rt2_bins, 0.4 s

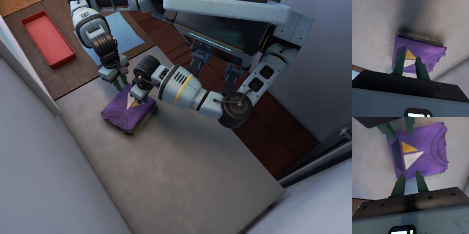R 414 -254 904, 8 24 -97, 99 -10 6, 28. L 427 -152 903, 5 -17 -98, 99 -10 6, 28. Base. Camera 833 185 1827, -39 -18 -90, -47 88 2

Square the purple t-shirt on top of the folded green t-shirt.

0 94 131 109 127 120 129 190 96 130 110 130 120 128 190 128 128 128
